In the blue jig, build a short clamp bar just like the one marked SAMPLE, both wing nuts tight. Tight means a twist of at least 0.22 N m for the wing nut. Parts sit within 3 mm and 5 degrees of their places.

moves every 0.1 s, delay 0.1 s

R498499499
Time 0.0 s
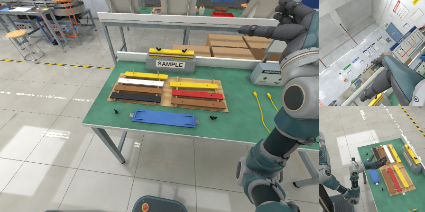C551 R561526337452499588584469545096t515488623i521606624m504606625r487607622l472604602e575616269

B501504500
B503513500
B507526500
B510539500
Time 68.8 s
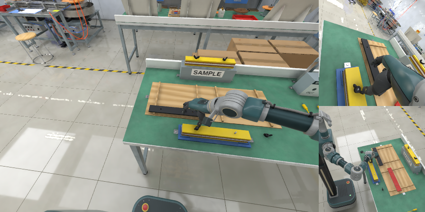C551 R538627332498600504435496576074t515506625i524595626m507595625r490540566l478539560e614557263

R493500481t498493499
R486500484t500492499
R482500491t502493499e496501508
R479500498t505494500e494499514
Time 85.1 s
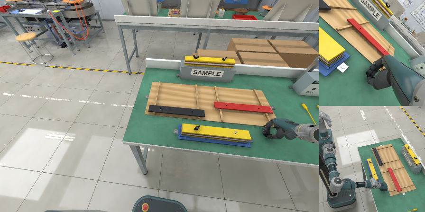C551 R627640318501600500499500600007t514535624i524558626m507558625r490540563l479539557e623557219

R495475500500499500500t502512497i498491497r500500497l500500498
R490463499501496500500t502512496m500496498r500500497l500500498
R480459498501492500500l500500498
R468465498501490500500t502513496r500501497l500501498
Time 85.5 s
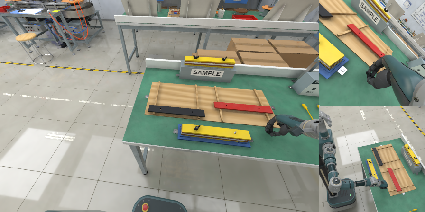C551 R626631318501600500496500600007t514535625i524557626m506557625r490540560l479540554e623555216

R458475498501489500500t503515495i498490496m500495497l500501498
R451487498501490501500
R448496497500491501500m500495498r499501499l500501499
R446500497500491500500l500501499
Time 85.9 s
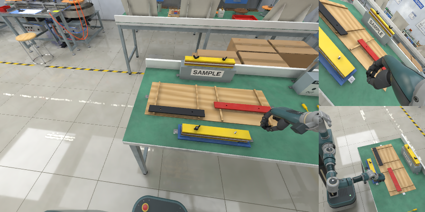C551 R610620317501600502482498598006t514535624i525557626m506557624r490541557l478541552e622553213

R448500498501491500500
R452501498501491501500i497490496r500502499
R461504498501493501500
R474509498500495500500
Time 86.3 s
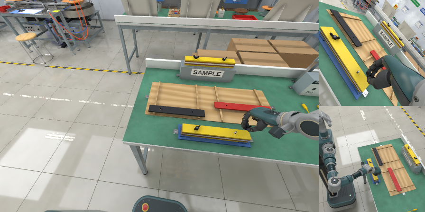C551 R590620317500600503470497595006t514535624i525557626m506557625r490542556l478542551e623554217

R486510499
hold
hold
hold
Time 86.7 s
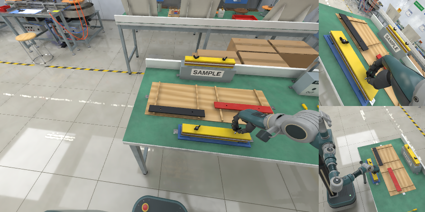C551 R583624316500600503466497594006t514535624i524557626m506557625r490543556l478542551e623556220

hold
R500500497500500503500
R502501495501500505500
R502501495501500504500
R500501498
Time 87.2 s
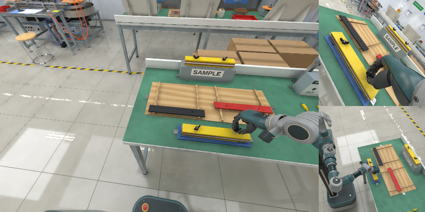C551 R583624315496600503466496594006t514535624i524557626m506557625r490543556l478542551e623555218

R499502500
R498503500
R499504499
R499505499
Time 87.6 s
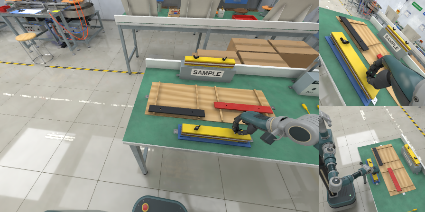C551 R584625315495600503466495594006t514535624i524557626m506557625r490543556l478542551e623555218

R499505499
R498504499
Rt504515495i497488496
hold
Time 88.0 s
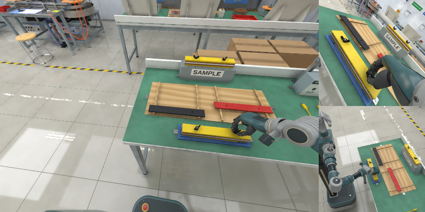C551 R584627315495600504466495594006t514535624i524557626m506557625r490543556l478542551e623556218

hold
Rt502508498i499494498m500498499
Rt499500500i501500500m500499500
Rt500499500i500501500m500501500
Rt500499500i500502500m500502500
Rt500498500i499502500m500502500
Rt500497500i500503500m500503500
Rt501492500i500510499m500509500r500498504l500499503
Rt501488500i500514499m500513500r500499503
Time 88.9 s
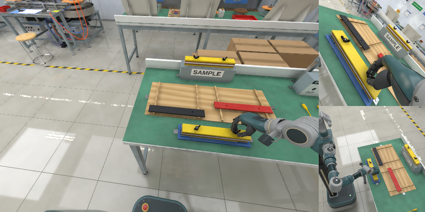C551 R584627315495600504466495594013t514532625i524560626m506560625r490543556l478542551e623556218

Rt501484500i499516499m500516500r500498507l501498506
Rt500483500i500516500m500517500r500500504l500499503
Rt500482500i500516500m500518500r500500504l500500503
Rt500483500i500516500m500517500r500500502l500500502
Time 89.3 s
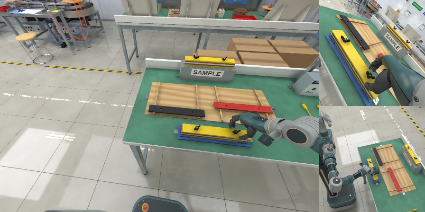C551 R584627315495600504466495594047t515516625i524579625m506578625r490541562l478540556e623556218

Rr500500502
hold
Rr500499501l501500501
Rr500499501
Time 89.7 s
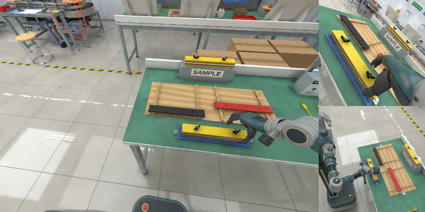C551 R583627315495600504466495594081t515499625i524594626m506594625r490541565l478540558e623556218

R498499502500500499500
R497499506r500500501l500499501
R495498510500500498500r500500501
R494498513500500497500
R489497513500500497500
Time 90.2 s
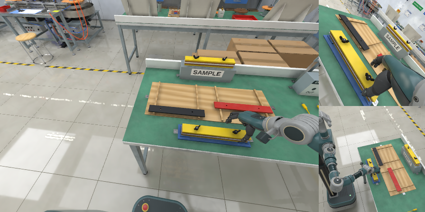C551 R583627317496600503466495594081t515498625i524594626m506595625r490540566l479539560e623557221

R482498512500500497500
R479498512e500501521
R481499513e499500521
R488499515e498503519
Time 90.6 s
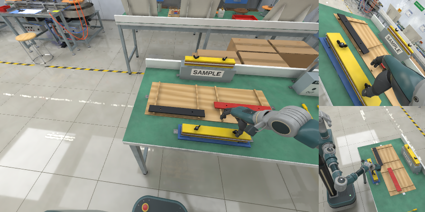C551 R577626323500600503466497594081t515498625i524594626m506595625r490540566l478539560e623558229

R494500516t500502500
R502499517500500500500
R508499516t500506500
R514499511t499506500
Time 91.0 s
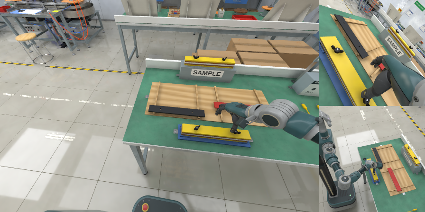C551 R575627330500600503466497594084t516495624i524594626m506595625r490540566l478539560e622560236

R518499503t497505500
R518499495
R515500488t496500500
R509500483t497497500
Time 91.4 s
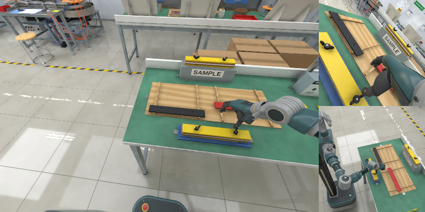C551 R581626332500600503466497594076t517504624i524594626m506595625r490540566l478539560e623559234

R502500480t498495500
R494500480t498493500
R487500483t499493499
R482500490t501493499
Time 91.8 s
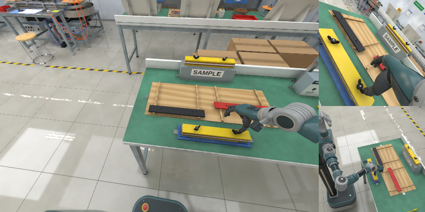C551 R583626325500600503466497594076t512503625i524594626m506595625r490540566l478539560e623558228

R480500497t503494499
R480500505t505496500
R483499512t506498500
R488499516t507501501
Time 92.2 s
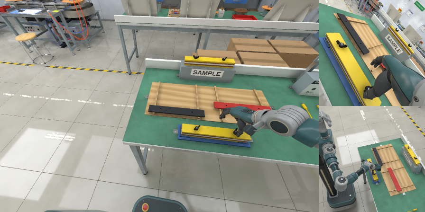C551 R577627323500600503465497594085t510495623i524594626m506595625r490540566l478539560e623559229

R496499519t507505501
R504498519t505507501
R511498516t502509501
R516498509t498508501
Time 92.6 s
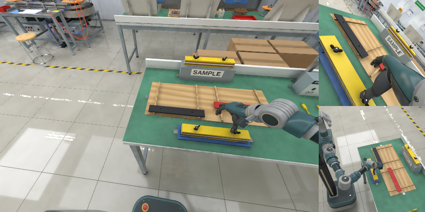C551 R575627330500600503465497594086t520493624i524594626m506595625r490540566l478539560e622561236

R518499501t496506501
R517499493t494504501
R513500486t493501500
R506500481t493498500
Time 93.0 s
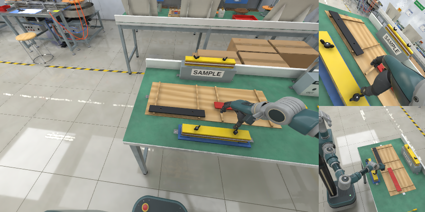C551 R582627331500600503466497594076t520504625i524594626m506595625r490540566l478539560e623560234

R499500480t495495499
R491500482t497493499
R485500486t500492499
R481500493t502492499
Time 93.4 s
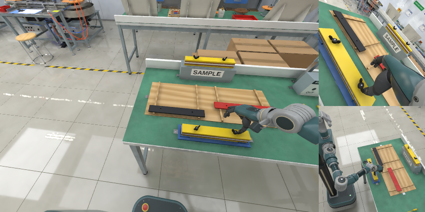C551 R583627324500600503466497594075t511504625i524594626m506595625r490540566l478539560e623558227

R480500500t504493499
R481499507t506495500
R485499514t507499501
R491499518t508502501e498502520
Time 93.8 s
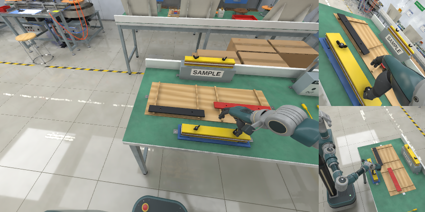C551 R576627324500600503465497594085t510494623i524594626m506595625r490540566l478539560e623559230

R499498520t507506502
R507498517t504509502
R513499513t500510502
R517499506t497510501
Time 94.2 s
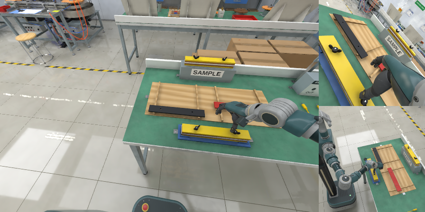C551 R576627330500600503466497594087t520492624i524594626m506595625r490540566l478539560e622560236

R519499498t495507500
R516499490t493503500
R512499484t493499500
R504499481t494497499
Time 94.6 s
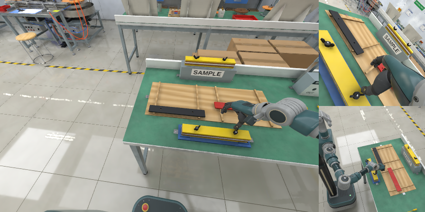C551 R583627330500600503466497594074t519505625i524594626m506595625r490540566l478539560e623559233

R496500481t496495499
R488500484t498493499
R483500489t500492499
R480500496t502492499
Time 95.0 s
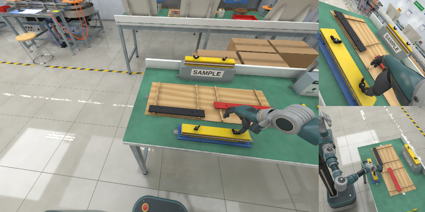C551 R582627324500600503466497594075t511504624i524594626m506595625r490540566l478539560e623558227

R479500503t505493500
R482499510t507496500
R487499516t508500501
R495499519t508504501
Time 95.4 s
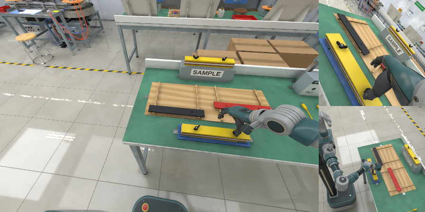C551 R575627324500600503465497594087t510493623i524594626m506595625r490540566l478539560e623559231

R503498519t505505501
R510498516t502507501
R515499510t499507501
R518499502t496507501
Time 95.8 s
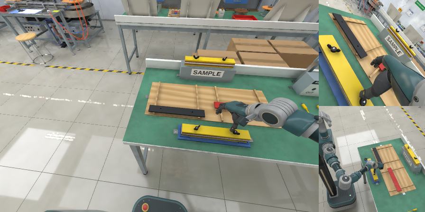C551 R576627331500600503466497594085t521494624i524594626m506595625r490540566l478539560e622561236

R518499494t494505501
R514499487t493502500
R508500482t493499500
R500500480t495496499
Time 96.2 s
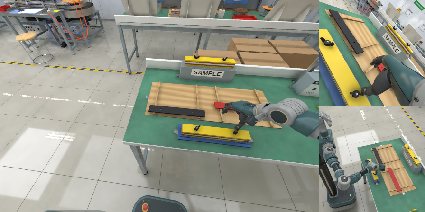C551 R583627330500600503466497594075t518504625i524594626m506595625r490540566l478539560e623560232

R493500481t497494499
R486500486t499493499
R481500492t501493499
R479500499t503494500
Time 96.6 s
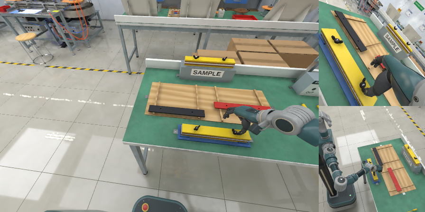C551 R582627323500600503466497594077t511503624i524594626m506595625r490540566l478539560e623558227

R480500506t505495500
R485499512t507498501e499502517
R491499517t508502501e498502519
R496493516t507506501e499500513
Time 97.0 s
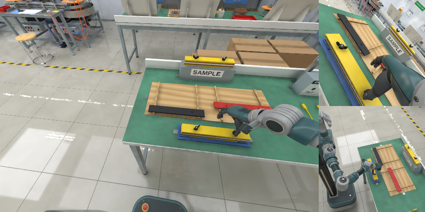C551 R575628325500600503465497594087t511492623i524594626m506595625r490540566l478539560e623560232

R497485509t505509502
R502481496500500500500t501509501
R510485481499500499500t499508501
R515492469498500499500t497502500
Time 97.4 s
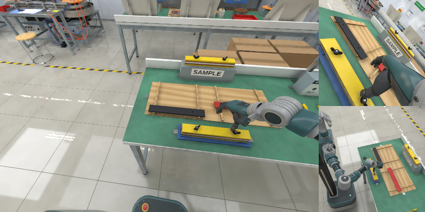C551 R575623328500600503466497594082t519498624i524594625m506595625r490540566l478539560e623558233

R517496465498500499500t497499500
R513497472
R505498486499500500500
hold
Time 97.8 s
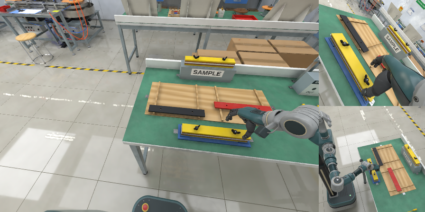C551 R581621316501600501466500594080t516499624i524594625m506595625r490540566l478539560e623555220

hold
hold
hold
hold
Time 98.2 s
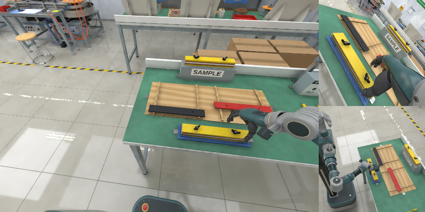C551 R582620315501600500466500594080t516499624i524594625m506595625r490540566l478539560e623555220

R500499499
hold
R500500499
R499500499
hold
R499499499500498500500t499503500i500498500m500497500
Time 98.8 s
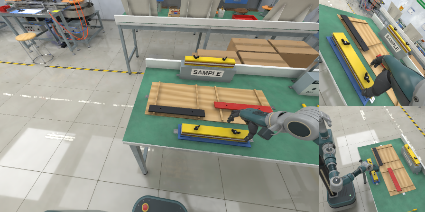C551 R582620315501600500466500594080t516499624i524594625m506595625r490540566l478539560e623555219

R499500499500488500500t499508500i500492500m500492500
R499501499500478500500t500512500i500489500m500488500
R499502499500472500500t500511500i500489500m500488500
R500502499500471500500t500511500i500489500m500488500
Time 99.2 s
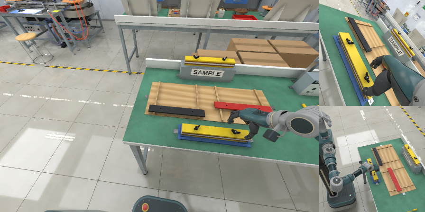C551 R582621315501600500451501587066t515506625i524587626m506587625r490540566l478539560e623555220

R500501499501471500500t500510500i500488500m500488500
R499501499501471500500t500509500i500488500m500490500
R499501499501471500500t500509500i500494500m500495500
R499502499500471500500t500503500i500497500m500497500
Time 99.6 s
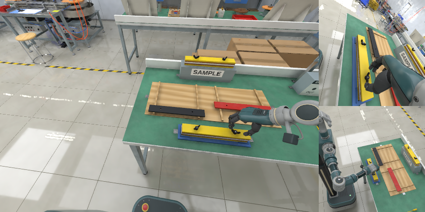C551 R583622314501600500421500561038t515519625i524572626m506572625r490540566l478539560e623557225

R500502499500471500500t500503500i500499500e498504525
R500502499500470500500t500503499i500497499m500497499r500500499
R500501499500471499500t500502500i500499500m500499500r500499500
R499502499500471499500r500499500
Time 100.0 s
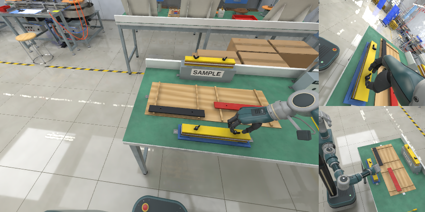C551 R583623314500600501403500523030t515524624i524569625m506569625r490540566l478539560e622559234

R500501499500471500500r500500501
R500502499500471500500r500501500e494503527
R500502499500471500500
R499502499500473499500
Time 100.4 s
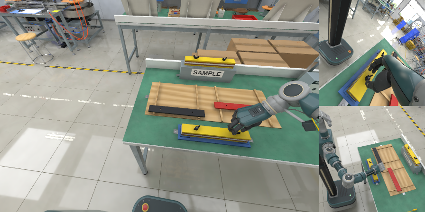C551 R583624314500600501402500482029t515525625i524569626m506568625r490540566l478539560e620561244

R499507499500483499500
R500512499
R500510499500499500500
hold
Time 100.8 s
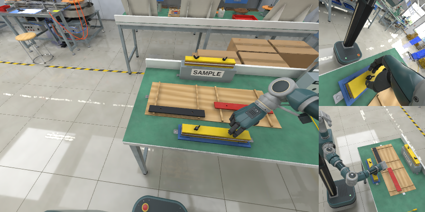C551 R583627314500600501410501457028t515525625i524569626m506568625r490540566l478539560e619563250

hold
hold
hold
Rt500504500i500497500m500497500
Rt500506500i500494500m500491500
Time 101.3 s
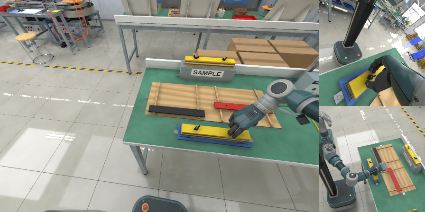C551 R583628314500600501410500457028t515525625i524568626m506568625r490540566l478539560e618563251

Rm500495500
Rt500505500i500494500m500494500
Rt500505500i500494500m500496500
Rt500501500i500498500m500499500
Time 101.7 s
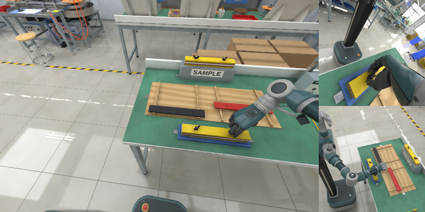C551 R583628314500600501410500457015t515531625i524561626m506561626r490540566l478539560e618563251

Rt500506498i499498499m500498498r500500499l501500499
Rt501511496i499497498m499495497r500500497l501500497
R499499499500501500500t501512496i499496498
R498499499500508500500t502512496i500496498m500494497r500500497l501500497
R497499498500517500500i500498499r500500497l501500497
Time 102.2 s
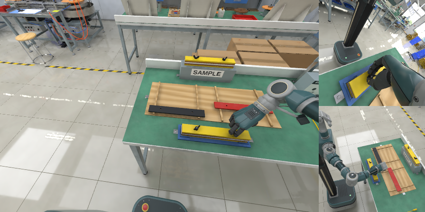C551 R584628314500600501410500457009t515534624i523556624m506560625r490540564l479539557e618563251

R497499498500526500500t500507498i500501500m500495498
R497499499500532500500t500510497i500500501m499494498r500500497l500500498
R497499499500535500500t501513496i500499500m499493497r500500497l500500498
R497499499501536500500t502515495i499497499m500492497
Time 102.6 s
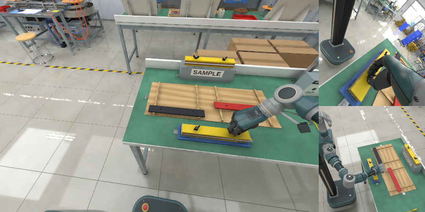C551 R583628314500600500401500489008t515534624i523556623m506560625r490540560l479539554e621562243

R497499500501536501500t502516494i499497498m500491496r500501498l500501498
R497499500500536501500t502518493i499495498m500489495
R497499500500536500500r499501498
R496499500500536500500i500496499r499501499l500501499
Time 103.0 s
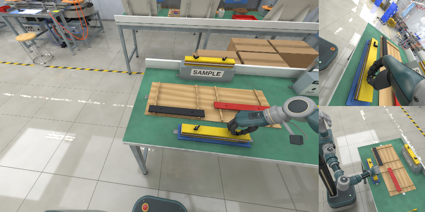C551 R582628314500600500408500539006t516535623i522554623m507560625r491541558l479540552e622560231

R497499500501535500500t501517494
R497500500500535500500i500498500r500501499l500501499
R497500500500535500500t503516495m498489496r500501499l500501500
R498500501500535500500t504514495i499500500m498491497r500502499
